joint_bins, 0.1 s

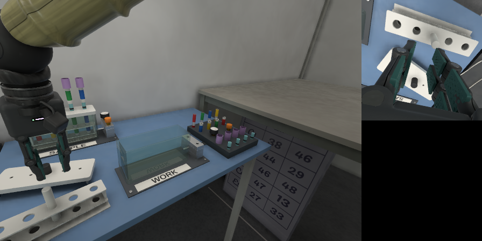R joints 147 -14 46 88 -21 -57 48, 653 277 1006, 9 3 -100, -14 99 1, 30. Torso joints 487. Camera 272 218 1244, 74 -53 -40, -56 -83 6

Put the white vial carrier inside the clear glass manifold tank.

126 127 130 126 130 123 130 69 127
